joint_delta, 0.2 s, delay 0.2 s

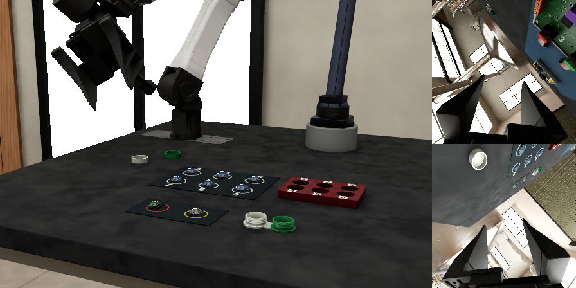R joints -29 -31 145 25 37 -10, 316 -290 120, 73 51 -46, -28 83 49, 72. L joints -61 -12 142 50 10 -49, 281 363 117, 86 -48 -17, 27 71 -65, 75. Camera 1024 288 233, -86 -46 -21, -47 88 1

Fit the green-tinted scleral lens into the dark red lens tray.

R645614400516558409486
